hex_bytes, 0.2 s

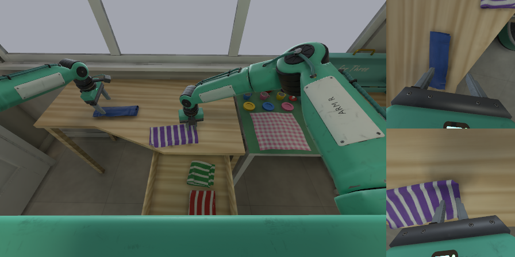R -6 624 488, 1 100 2, 99 -1 12, 26. L -435 534 561, 8 99 14, 0 14 -99, 80. Base. Head 0 52. Camera 1401, 0 79 61, 100 0 0

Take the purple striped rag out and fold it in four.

8007F283E800800800BCA800800800800800800459800800800800800
